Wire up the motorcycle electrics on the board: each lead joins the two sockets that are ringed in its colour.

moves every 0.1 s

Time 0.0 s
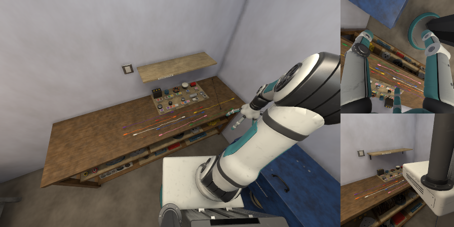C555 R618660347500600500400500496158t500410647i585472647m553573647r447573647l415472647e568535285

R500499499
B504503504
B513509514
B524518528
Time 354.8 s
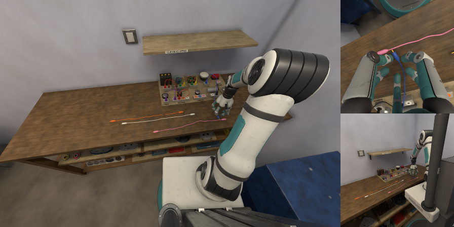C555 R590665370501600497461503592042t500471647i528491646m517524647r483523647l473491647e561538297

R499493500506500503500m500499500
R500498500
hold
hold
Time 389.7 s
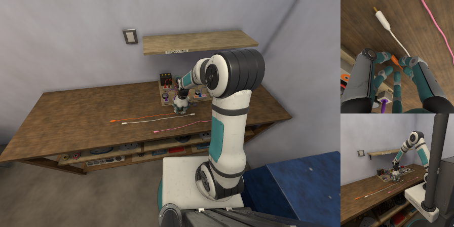C555 R519674377497600499402497482038t500464646i517494647m513518647r487518647l482494647e538542305

R501506499
R501504499
R501504499
R501503499
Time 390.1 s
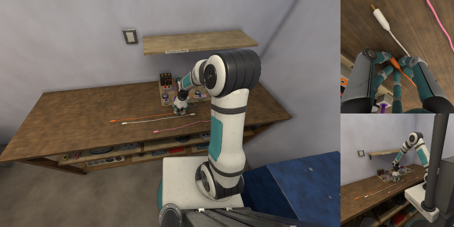C555 R519676377497600499402497482038t500463646i517494647m513518647r487518647l482494647e537542306

hold
Rt500501501
hold
Rt500502501
Rt500501500i496501500m498497500r502497500l504501500
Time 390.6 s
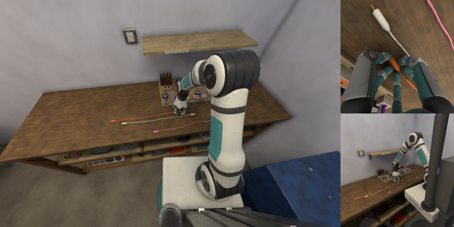C555 R519677377497600500402497482038t500464647i517494647m513518647r487518647l482494647e537543306

Rt500500499
Rt500499498m498497500r502497500
Ri497501500m498497500r502497500l504501500
Rt500499498i497501500m498497500r502497500
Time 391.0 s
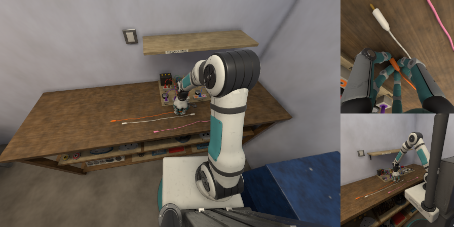C555 R519677377497600499402497482033t500464645i513495647m511515647r489515647l486495647e537543306

Rt500499499i497501500m498497500r502497500l503501500
Rt500500501i497501500m498497500r502497500l503501500
Rt500500502i497501500
Rl503501500
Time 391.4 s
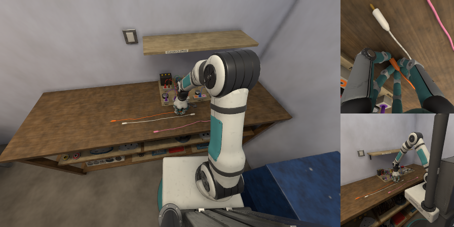C555 R519677377497600499402497482029t500463646i512496648m509512647r491512647l487496648e537543306

Rt500501502i497501500l503501500
Ri496501499
Rt500502500i495502498r501499499l505501498
Rt500502499i492502496l507502497
hold
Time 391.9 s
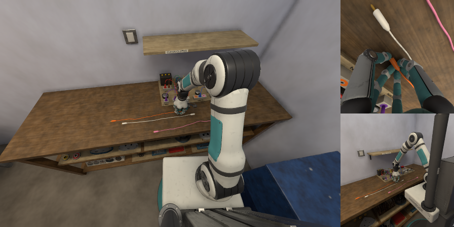C555 R520677377497600500402497482028t500465647i512497649m509512647r491512647l488497649e537543306

R500498499
R500494499t500498500i495501497m499499500l505501497
R501490499i493501497r502498499l507501497
R501488499i491501496m498498499l509500496
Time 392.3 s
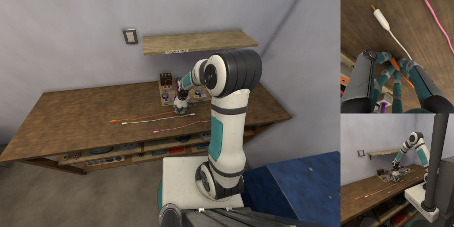C555 R519675377497600499402497482028t500464647i512497649m509512647r491512647l488497649e538542305

R501486499i491500496m498498498r503497498
R501486500r503496498l509500496
R501491500i491500496l509500496
hold
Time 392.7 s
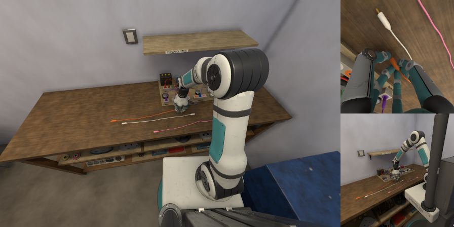C555 R519670377497600500402497482027t500463647i511496649m508511646r492511647l488496649e538540303

hold
hold
Rt500505501m500501500r500502500l504503497
Rt500504502m500502501r499503500l505504497
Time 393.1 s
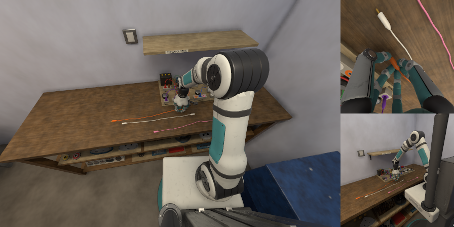C555 R519670377497600499402497482026t500464647i512495649m509511646r492511647l488496649e538540302

Rl507505496
Rt500505501i493501496m499501501l508503496
Rt500506500i494501497m499500500l509500496
Rt500507500m499499500r501499500l510498496
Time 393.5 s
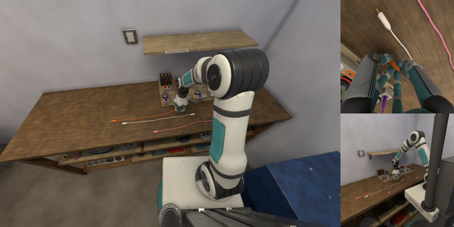C555 R519670377497600499402497482026t500469649i510496648m509513647r491513647l487499649e538540302

Rt500507500i495501497r501498500l510497496
hold
hold
Rt500513495m499499499
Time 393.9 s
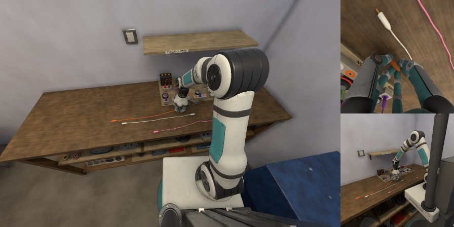C555 R519670377497600499402497482024t500471650i511497648m509513648r492513647l488499649e538540302

Rt500515493m499498498
Rt500515493i495501497
Rt500513493l507501497
Rt500506498i496500498m501500500l504502498
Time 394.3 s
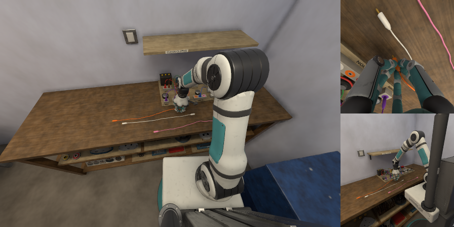C555 R519670377497600499402497482012t500486644i513498649m508512646r492512647l489496649e538540302

R501497499t500494503r502496500
R501495499r503495500
R501492499
R501490499t500502499i489502494m496495497r504495496l511503494
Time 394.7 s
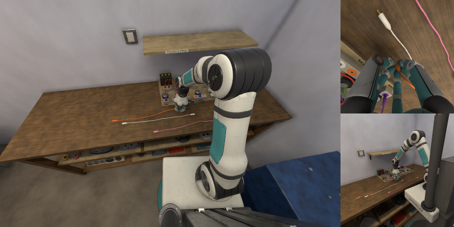C555 R519668377497600499402497482015t500481646i513497649m509512647r493510648l489496649e539540301

R501488499t500511495i480505488m490487491r509487489l520507487
R501487499t500517491i472508480m486481484r514481482l528510479
R501486499t500515492i470509478m486481484r514480482l529510478
R501485499t500513492i471509479
